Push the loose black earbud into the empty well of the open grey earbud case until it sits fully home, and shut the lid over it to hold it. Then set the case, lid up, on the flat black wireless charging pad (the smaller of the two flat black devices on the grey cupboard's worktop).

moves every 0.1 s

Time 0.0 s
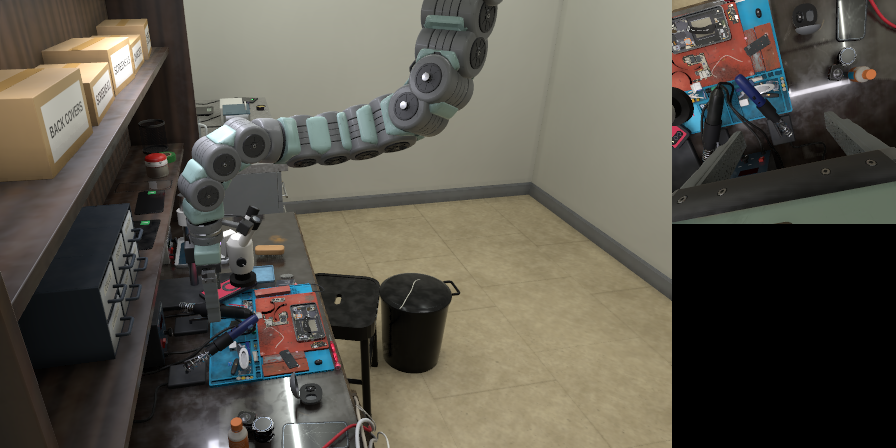C527 R438664478500600500521500402110e484584508

R500500500500500500460
R506503502500500500460
R515506504500500500460
R527511508
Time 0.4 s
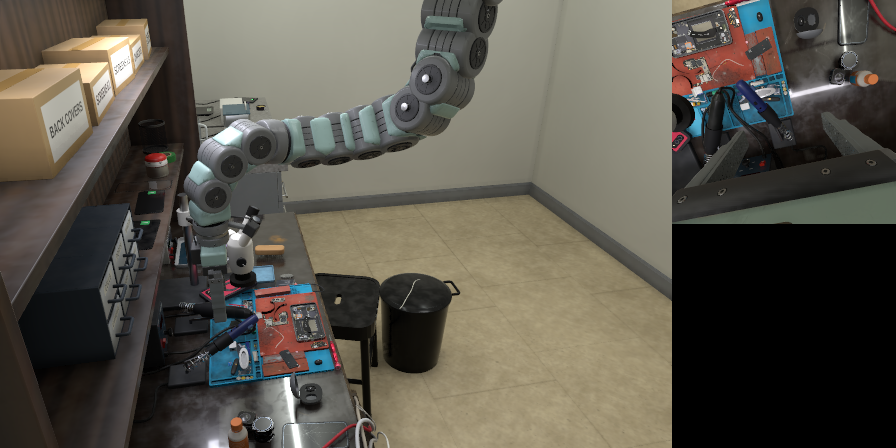C527 R442666480499600500521500402098e486586511

R536515510500500500460
R543519511500500499460
R546522512499500499460
R545524511499500499460
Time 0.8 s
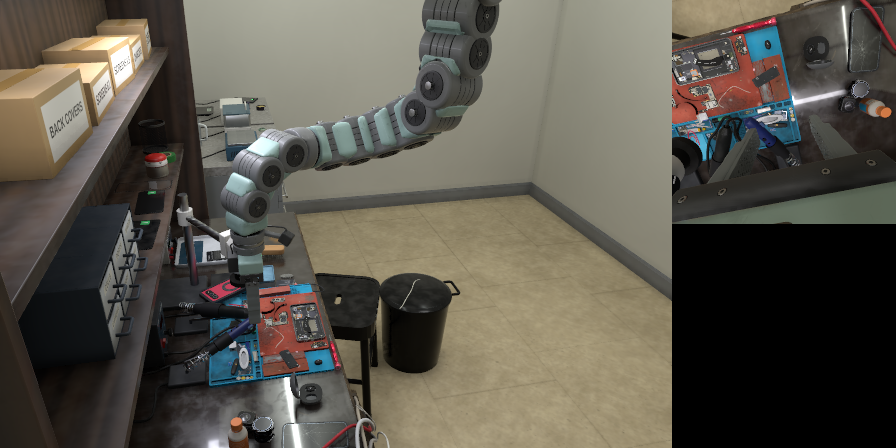C527 R460674485499600500521501402065e497591522

R544526512499500499460e529512523
R541529510499500499462e528512520
R539532512e528514518
R538534510e527517514
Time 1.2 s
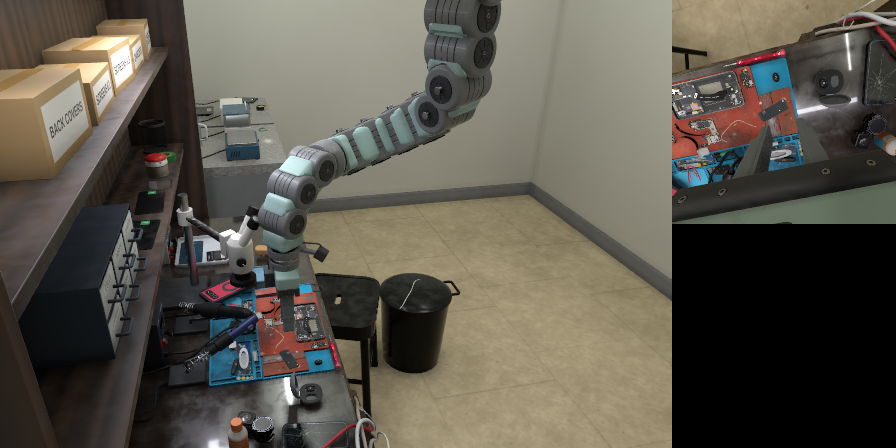C527 R475685489500600500521500402034e509597530

R535536511e526517513
R532536509
R528536508
R522531507
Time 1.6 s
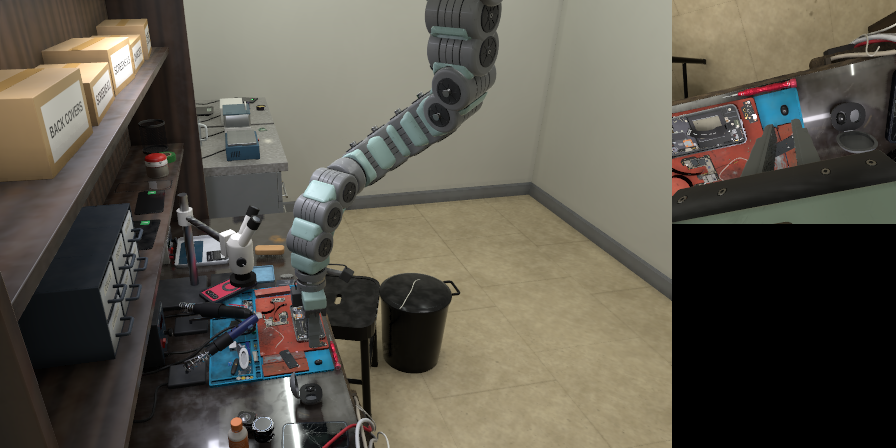C527 R489702493500600500521500402023e519605534

R514523505
R509513504
R503505501
hold
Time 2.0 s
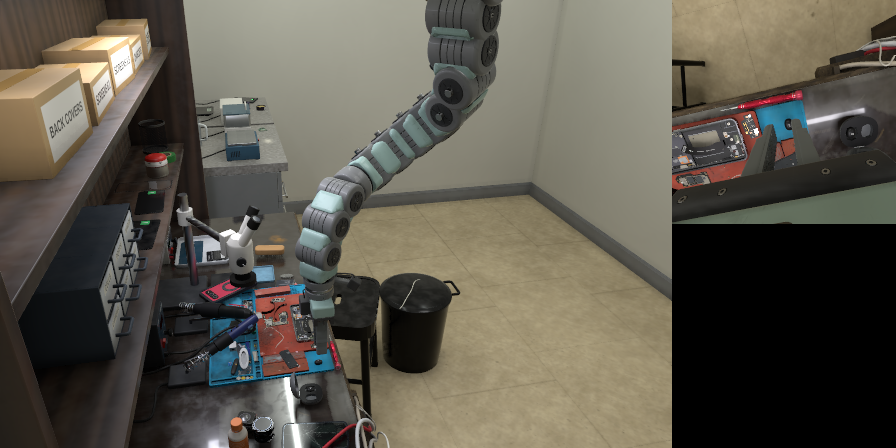C527 R493707494500600500521500402023e522609534

hold
hold
R498507498
R496514496
R497515495
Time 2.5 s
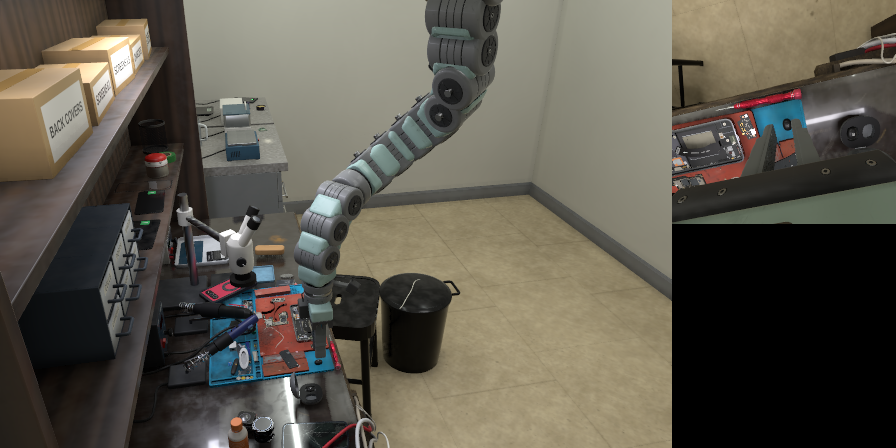C527 R492710493500600499521499402023e522611533

R498514498
R500513500
R500511499
R499506500
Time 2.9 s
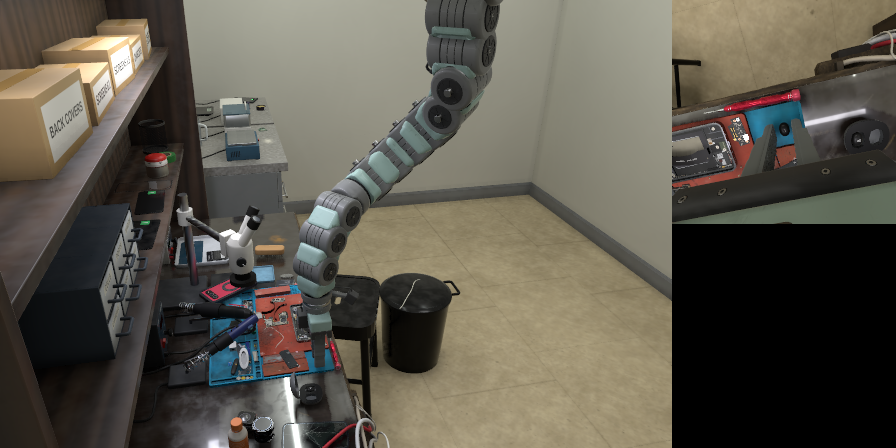C527 R491715493501600500521500402023e522614530

hold
R500500500
R500500500500500500489
hold
hold
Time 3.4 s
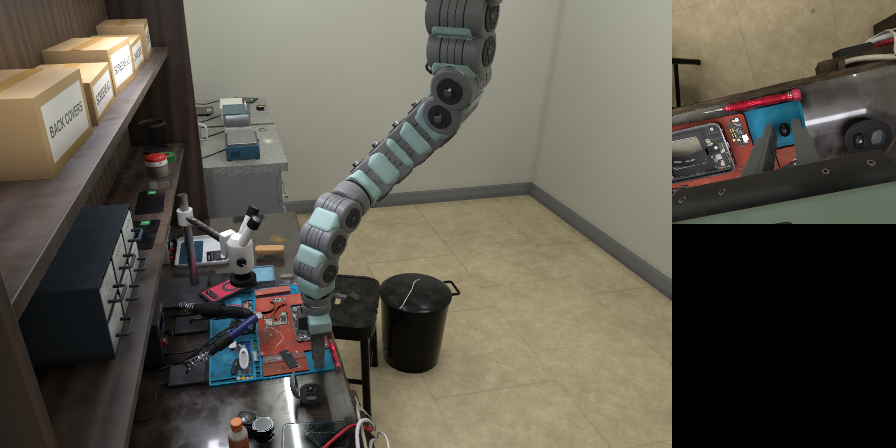C527 R491716493500600500521500402023e522614530

hold
hold
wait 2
R500500500500500500497
hold
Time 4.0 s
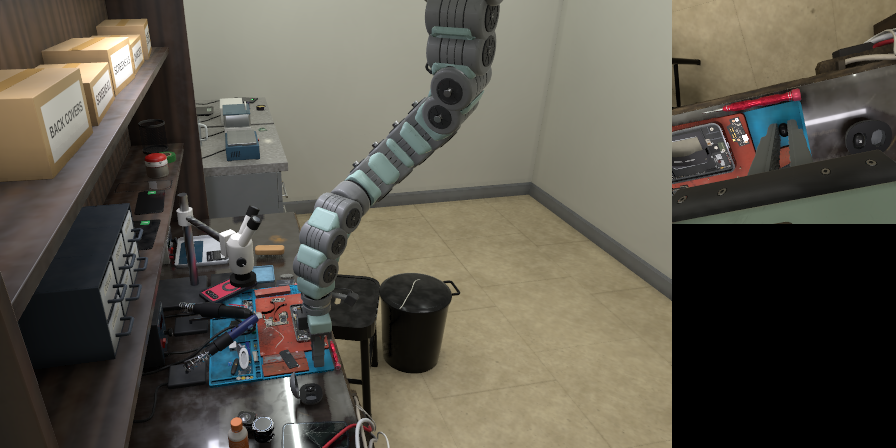C527 R491716493500600500521500402013e522614530

R500500500500500500496
R500500500500500500508
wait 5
R500491497
R500480494e496489503
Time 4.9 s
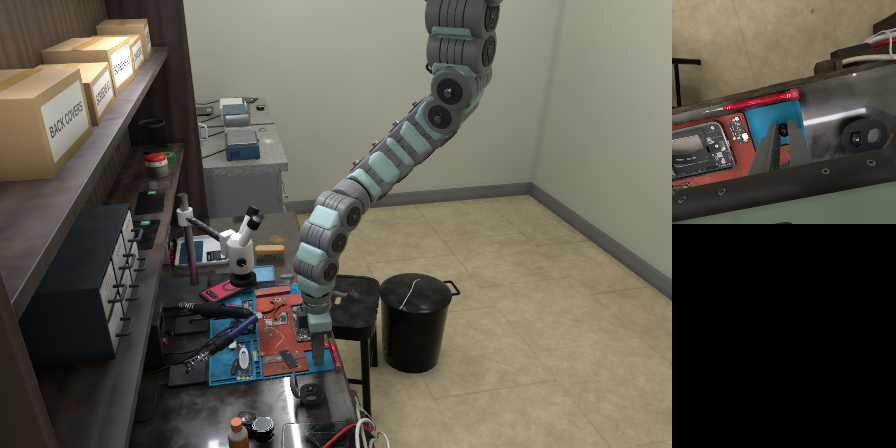C527 R491713492500600500521500402013e522613530

R499470486e493486499
R499467477e492487491
R499473465500503499500e491494479
R498482456501505499500e490501467
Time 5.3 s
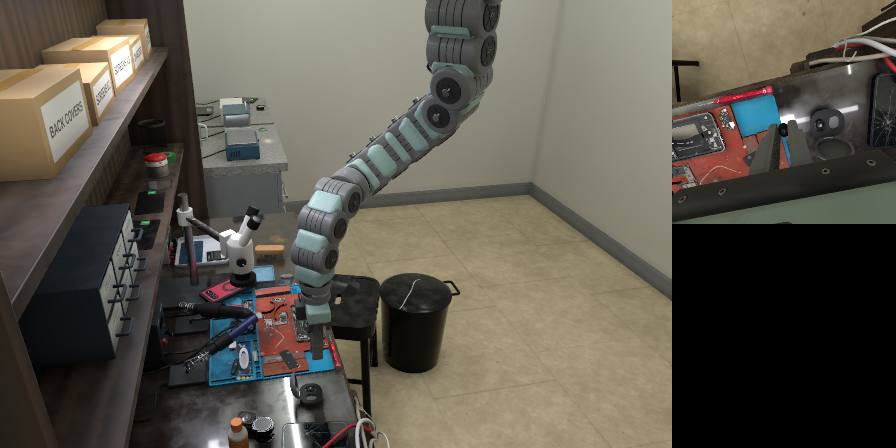C527 R491701481500600500518500402013e519609527

R498490452501505500500e491505460
R499494455500504500500
R499497466500503500500
R498498476500503500500
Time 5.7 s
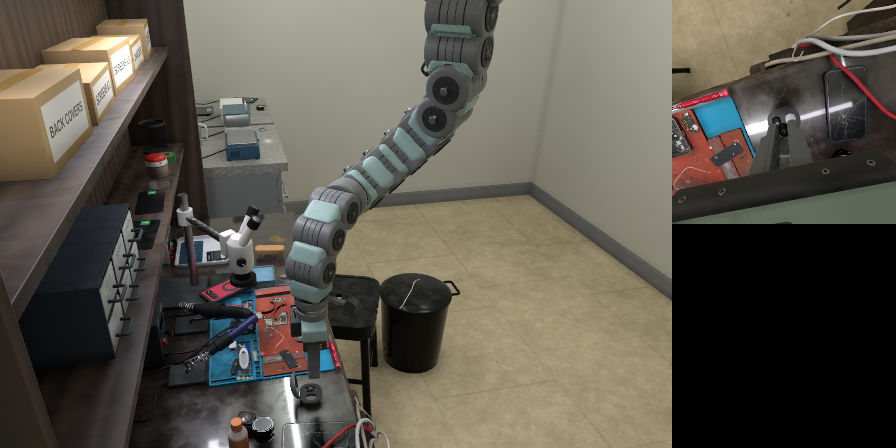C527 R490699464500600500513500401013e516611512

R499499490
R501500497
hold
hold
hold
